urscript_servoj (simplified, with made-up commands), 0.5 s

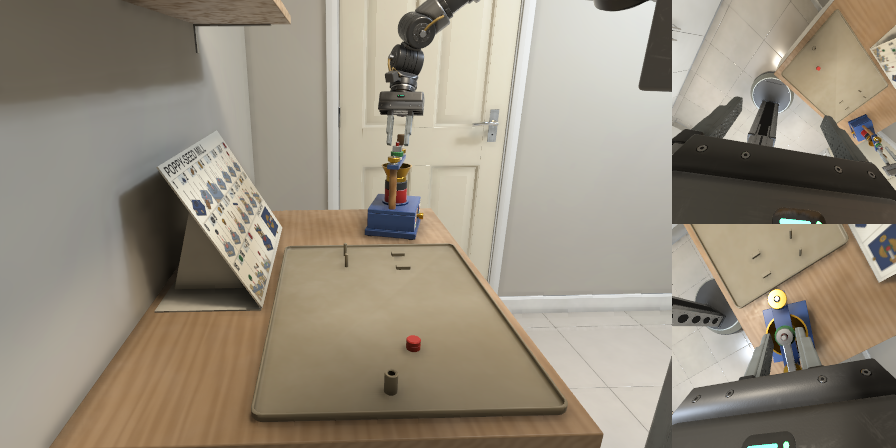R joints 54 116 -98 92 -36 36 -149, 169 -700 1095, 30 29 -91, 69 -72 0, 32. L joints 154 -13 -132 87 -27 64 -156, 455 -50 1431, 0 0 -100, 0 -100 0, 110. Torso joints 934. Base. Camera 876 193 1275, -48 -81 -34, -86 51 -1
right: servoj([0.9452, 2.0290, -1.7052, 1.6000, -0.6285, 0.6262, -2.5949])
right: rq_move(181)
left: servoj([2.6840, -0.2203, -2.3070, 1.5148, -0.4640, 1.1176, -2.7242])
left: rq_move(0)
set_torso([0.934])
set_base([0.000, 0.000, 0.0000])

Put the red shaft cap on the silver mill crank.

right: servoj([0.9200, 2.0595, -1.5189, 1.7308, -0.7595, 0.5047, -2.4612])
left: servoj([2.6812, -0.2220, -2.3079, 1.5134, -0.4637, 1.1162, -2.7243])
set_torso([0.935])
set_base([0.000, 0.000, -0.0001])
